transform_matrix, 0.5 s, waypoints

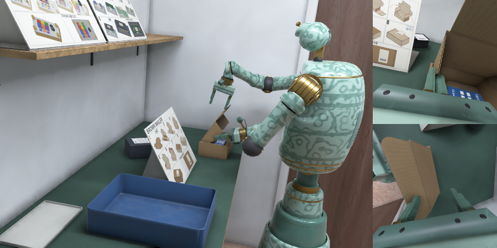R 527 -98 1076, 22 6 -97, 95 21 23, 75. L 468 25 933, 94 23 -27, 25 -97 2, 2. Base. Camera -154 1709 1499, 41 -87 -27, -89 -45 8
right matrix: -0.220 0.950 0.223 0.527 0.975 0.211 0.065 -0.098 0.015 0.232 -0.973 1.076; gripper: 0.075
left matrix: 0.255 0.245 0.935 0.468 0.082 -0.969 0.232 0.025 0.964 0.017 -0.267 0.933; gripper: 0.002
base: 0.000 0.000 0.000

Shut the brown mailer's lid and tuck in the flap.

right matrix: -0.222 0.969 0.107 0.506 0.975 0.219 0.041 -0.098 0.016 0.113 -0.993 1.026; gripper: 0.066
left matrix: 0.254 0.245 0.935 0.469 0.079 -0.969 0.233 0.024 0.964 0.014 -0.266 0.933; gripper: 0.000
